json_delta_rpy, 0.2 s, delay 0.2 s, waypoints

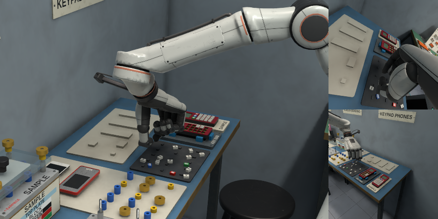R 641 94 47, 0 -1 -100, -11 -99 1, 2, tips 24 50 155, 25 84 157, 9 62 105, -14 57 94, -30 56 85. Base. Camera 41 1292 705, 40 -83 -38, -89 -45 5

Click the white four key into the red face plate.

{"arm": {"position": {"x": 15.2, "y": 41.2, "z": -28.0}, "rotation": {"roll": 0.9, "pitch": -0.2, "yaw": -0.5}, "grip": 0.01, "thumb": {"thumb_x": -0.2, "thumb_y": -0.2, "thumb_z": -0.6}, "index": {"index_x": -0.5, "index_y": -0.7, "index_z": -1.0}, "middle": {"middle_x": -0.1, "middle_y": 0.1, "middle_z": 0.3}, "ring": {"ring_x": -0.3, "ring_y": 0.9, "ring_z": -0.5}, "little": {"little_x": 0.1, "little_y": 0.1, "little_z": -0.2}}, "base": {"forward": 0.1, "left": 0.3, "turn_left": 0.0}}
